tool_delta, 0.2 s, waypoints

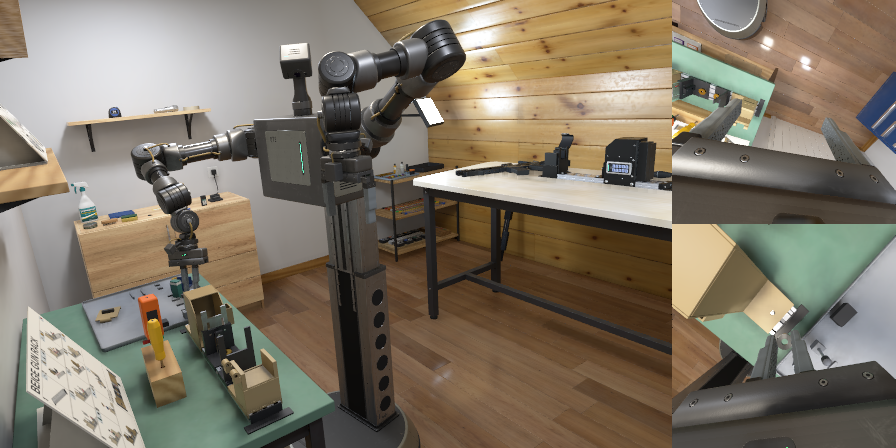R -504 541 1350, 0 97 -23, -100 1 5, 20. L 7 245 953, 0 100 0, 67 0 -74, 110. Base. Camera 1527, -2 27 96, 100 9 0

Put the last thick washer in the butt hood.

R510491548506503471494 L499500500 B500500500
